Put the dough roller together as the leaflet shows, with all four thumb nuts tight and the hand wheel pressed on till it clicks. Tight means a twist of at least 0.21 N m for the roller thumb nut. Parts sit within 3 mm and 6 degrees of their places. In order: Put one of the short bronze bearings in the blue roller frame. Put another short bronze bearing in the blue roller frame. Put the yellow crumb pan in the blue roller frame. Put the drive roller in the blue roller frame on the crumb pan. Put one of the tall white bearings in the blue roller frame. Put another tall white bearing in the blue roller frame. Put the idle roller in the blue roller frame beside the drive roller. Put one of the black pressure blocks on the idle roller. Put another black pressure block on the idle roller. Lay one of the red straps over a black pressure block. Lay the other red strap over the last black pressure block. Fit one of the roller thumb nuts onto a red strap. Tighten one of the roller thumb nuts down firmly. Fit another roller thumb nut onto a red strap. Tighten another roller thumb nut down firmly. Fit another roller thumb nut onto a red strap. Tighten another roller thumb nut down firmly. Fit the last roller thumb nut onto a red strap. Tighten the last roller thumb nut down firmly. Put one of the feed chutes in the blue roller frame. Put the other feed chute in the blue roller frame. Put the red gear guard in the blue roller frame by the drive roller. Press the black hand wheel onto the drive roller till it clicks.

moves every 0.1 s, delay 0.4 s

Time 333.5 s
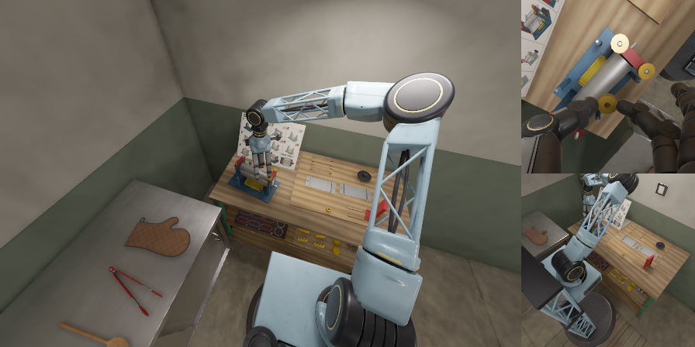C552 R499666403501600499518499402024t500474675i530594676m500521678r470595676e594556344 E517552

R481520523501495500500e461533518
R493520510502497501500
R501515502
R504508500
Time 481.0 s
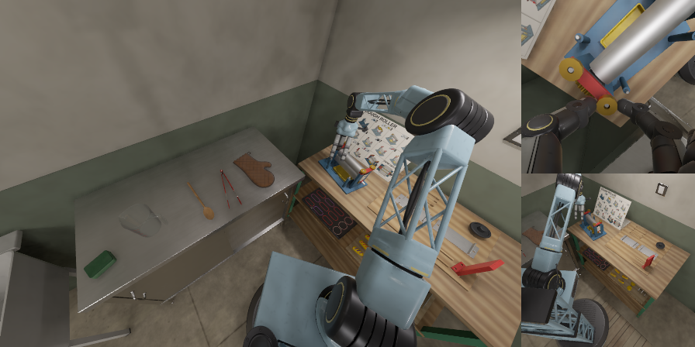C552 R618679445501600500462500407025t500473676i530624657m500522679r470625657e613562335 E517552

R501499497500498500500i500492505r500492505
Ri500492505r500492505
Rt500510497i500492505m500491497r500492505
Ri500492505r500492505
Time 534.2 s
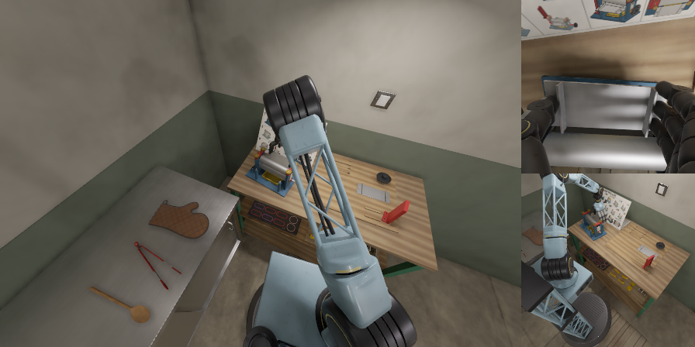C552 R534691437499600500583500444131t500420676i530573678m500574678r470574678e522555342 E517552

hold
hold
hold
hold
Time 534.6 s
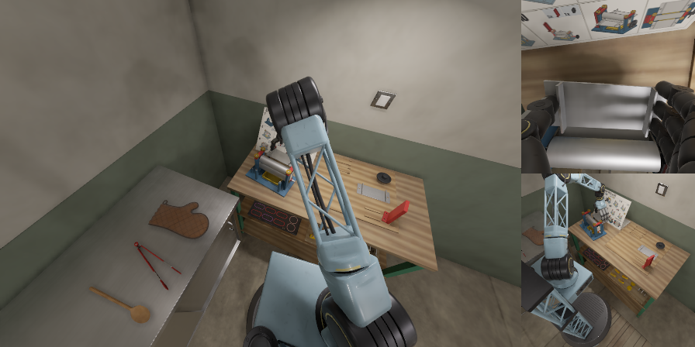C552 R537689440499600499583500444131t500420676i530573678m500574678r470574678e524557343 E517552

R500500498
R498501496
R498501495
R498500494
R498500494499500500500
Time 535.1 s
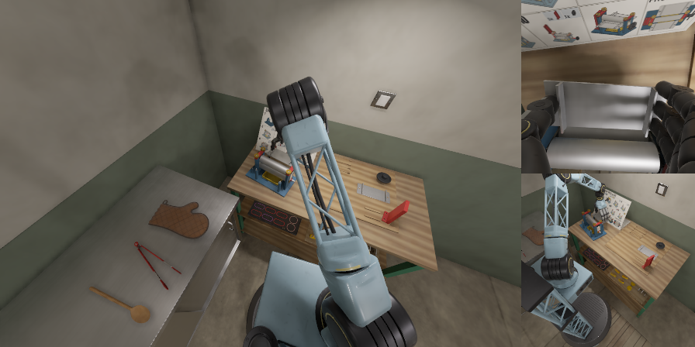C552 R537689441499600500583500444131t500420676i530573678m500574678r470574678e524557343 E517552

R498501495
R498503495
R498502495
R498501495
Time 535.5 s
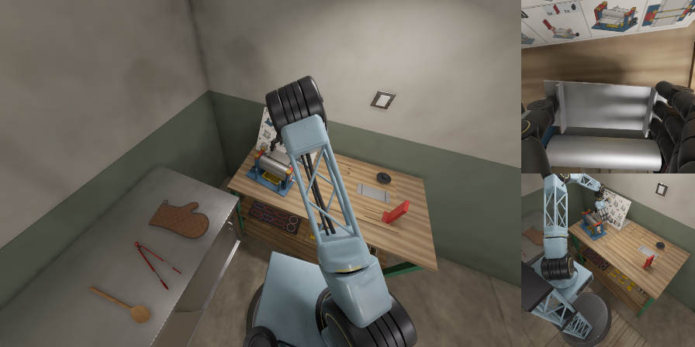C552 R536689439499600500583500444131t500420676i530573678m500574678r470574678e523556342 E517552

R498502495
R499504496
R500505498
R501506499
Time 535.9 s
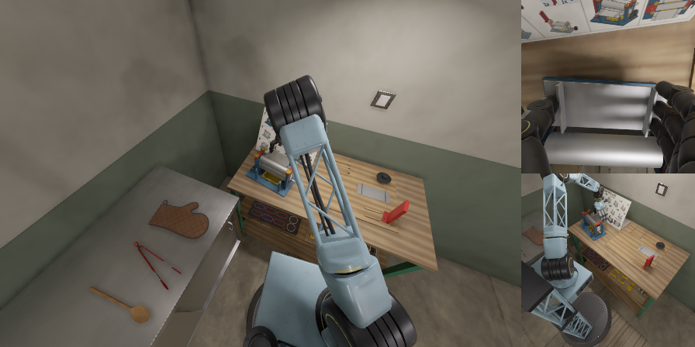C552 R535689437499600499583500444131t500420676i530573678m500574678r470574678e522555342 E517552

R501506499
R501506499
R501505499
R501504500
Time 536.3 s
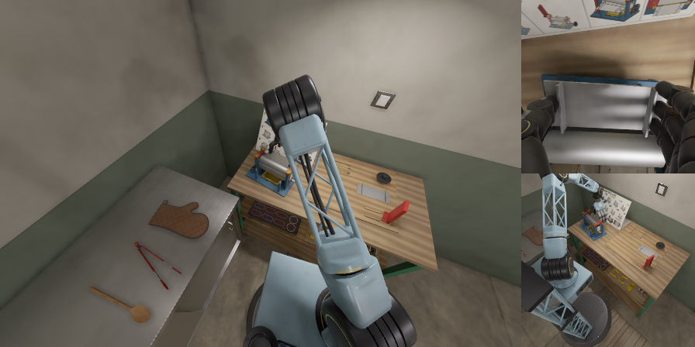C552 R534690436499600499583500444131t500420676i530573678m500574678r470574678e522555341 E517552

hold
R501502499
hold
hold
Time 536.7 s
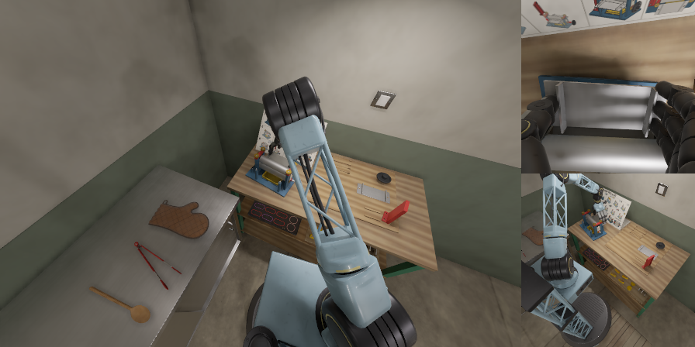C552 R534693436500600499583500444131t500420676i530573678m500574678r470574678e521557342 E517552

Rt500516502i500491501m500491501
Rt500507502i500496501m500496501r500496501
R501500499t500500501i500501500m500501500r500501500
R501498500t500499500
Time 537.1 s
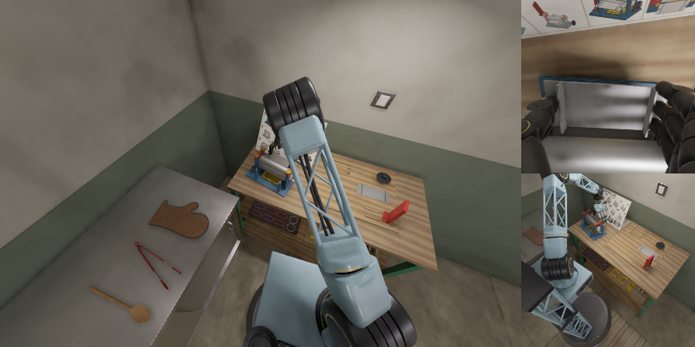C552 R534694436499600499583500444131t500420676i530573678m500574678r470574678e522557342 E517552

R502494502i500501500m500501500r500501500
R505488503t500499500i500501500m500501500r500501500
R518481502500499500500t500498500i500502500m500502500r500502500
R532478498500498500500t500496500i500506500m500506500r500506500
R548485491500498500500t500494500i500509500m500509500r500509500
R558494484500497500500t500496500
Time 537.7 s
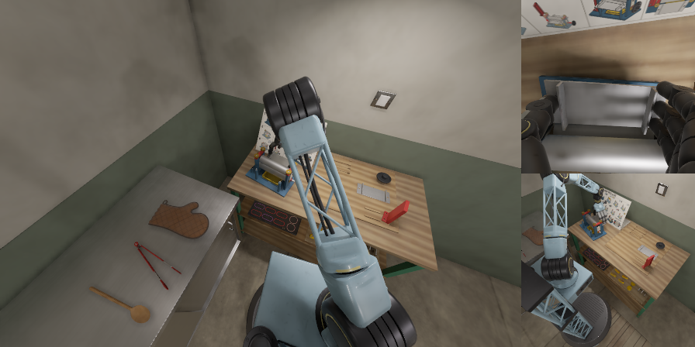C552 R534692436499600499583500444134t500418676i530575678m500575678r470575678e522556342 E517552

R562502479500497500500t500499500
R562506478500498500500
R562509477500498499500
R562509478500498499500
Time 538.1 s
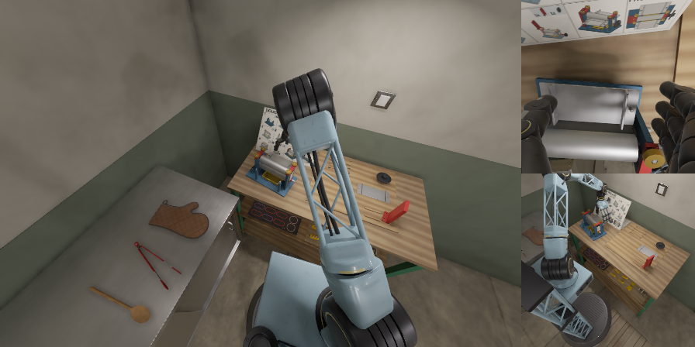C552 R543685436500600499584500445142t500415676i530580678m500580678r470580678e528551340 E517552

R562509477500498500500
R562510476500498500500
R562511476500498499500
R561510477500498499500
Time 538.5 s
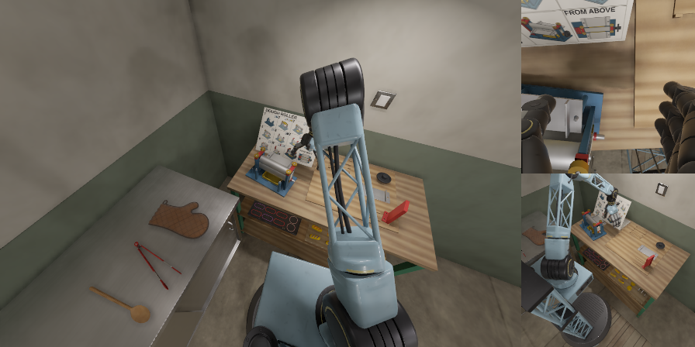C552 R572686426500600500586500449149t500413676i530585678m500585678r470585678e542546340 E517552

R561510477500498500500
R562510477500498500500
R562510476500498500500e523505502
R561510477500498499500e523505502
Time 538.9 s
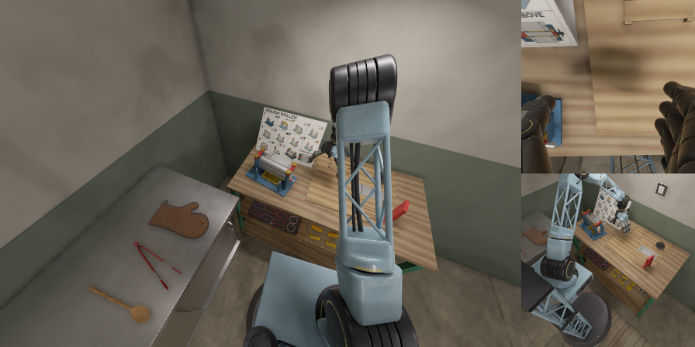C552 R598690416500600500588500452149t500413676i530585678m500585678r470585678e557545341 E517552

R561511477500498499500e526506501
R562511477500498500500
R562511476501497500500
R560512477501497499500
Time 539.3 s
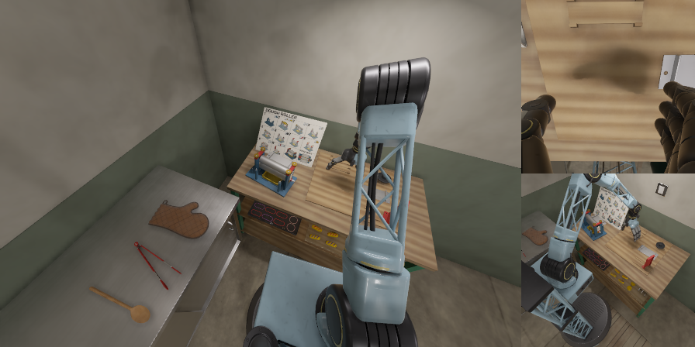C552 R624694406500600500589500455149t500413676i530585678m500585678r470585678e573546341 E517552

R555514479500498499500
R547515482500499500500
R531517489
R516516494
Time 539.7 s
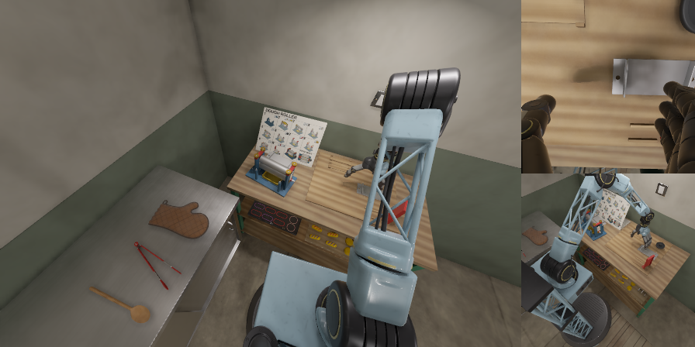C552 R650698395500600500591500459149t500413676i530585678m500585678r470585678e590550340 E517552

R505512498500499499500
R502507499
hold
hold
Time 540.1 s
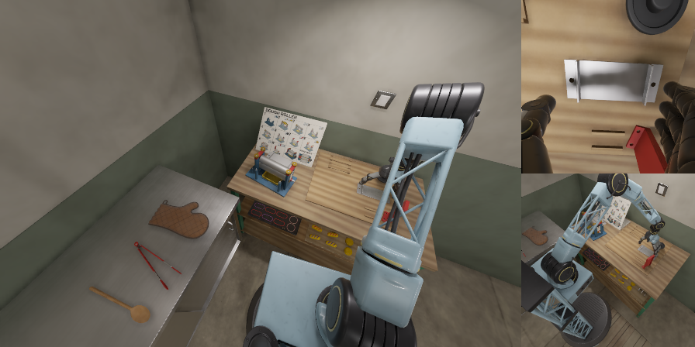C552 R670704388500600500592500461149t500413676i530585678m500585678r470585678e604556339 E517552

hold
R501505500501501500500
R500510499
R500515498
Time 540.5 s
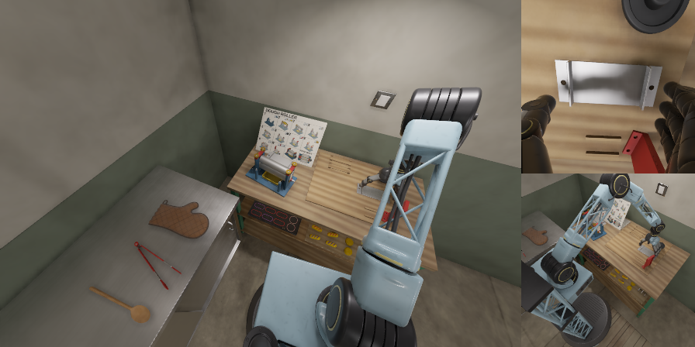C552 R671707387501600500592499461149t500413676i530585678m500585678r470585678e606558340 E517552

R500517499501500500500
R500517500
R500515500
R501510500
